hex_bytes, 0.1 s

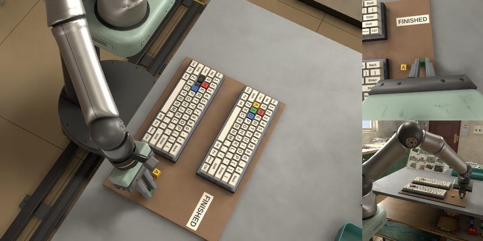R 44 1284 519, 44 87 -23, -46 0 -89, 14. Camera 2166, 8 87 48, 100 -10 0

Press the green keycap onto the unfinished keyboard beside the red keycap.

8317F37A67F3800819E7D
